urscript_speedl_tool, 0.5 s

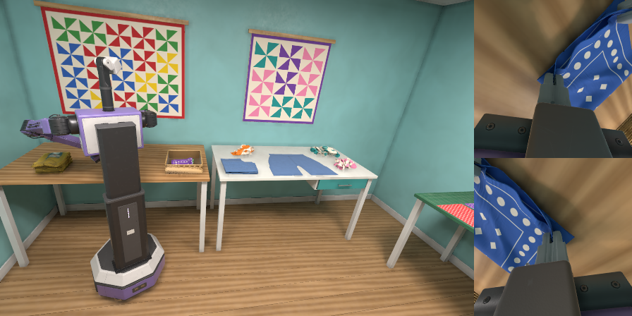R -987 855 1793, 24 95 -22, -80 32 51, 3. L -969 857 1647, 22 89 41, 59 -45 67, 2. Base. Camera 881, 4 39 92, 100 -9 0

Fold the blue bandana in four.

speedl(in_tool([0.000, -0.002, -0.006, -0.01, 0.00, 0.00]), a=5) # right
rq_move(219) # right
speedl(in_tool([0.000, 0.001, -0.005, 0.01, 0.01, -0.01]), a=5) # left
rq_move(211) # left
set_base([0.000, 0.000, 0.000])
